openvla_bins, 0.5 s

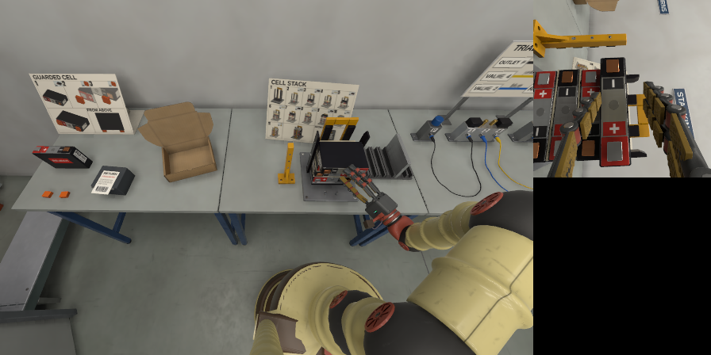R 298 -3 777, -59 -71 39, 1 -48 -88, 61. Base. Camera 894, 0 -50 -86

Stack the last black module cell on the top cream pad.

129 108 129 128 128 128 119 128 128 128
